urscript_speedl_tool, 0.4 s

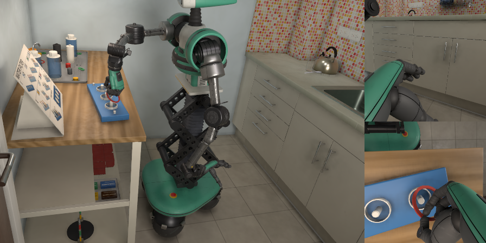R -282 581 1320, -61 74 29, 66 68 -32, 0, tips 18 37 107, 19 53 108, 7 45 64, -11 42 57, -22 41 52. L 341 966 1275, 83 56 -8, -40 48 -78, 96, tips 15 12 123, 21 -106 124, 4 -106 125, -13 -107 122, -28 -104 102. Base. Camera 1532, 6 47 88, 99 -12 0

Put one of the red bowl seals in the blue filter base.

speedl(in_tool([0.000, 0.015, 0.014, 0.00, 0.00, 0.00]), a=5) # right
rq_move(255) # right
set_thumb([0.000, 0.000, 0.000]) # right
set_index([0.000, 0.000, 0.000]) # right
set_middle([0.000, 0.000, 0.000]) # right
set_ring([0.000, 0.000, 0.000]) # right
set_little([0.000, 0.000, 0.000]) # right
speedl(in_tool([0.000, 0.000, 0.000, 0.00, 0.00, 0.00]), a=5) # left
rq_move(0) # left
set_thumb([0.000, 0.000, 0.000]) # left
set_index([0.000, 0.000, 0.000]) # left
set_middle([0.000, 0.000, 0.000]) # left
set_ring([0.000, 0.000, 0.000]) # left
set_little([0.000, 0.000, 0.000]) # left
set_base([0.000, 0.000, 0.000])
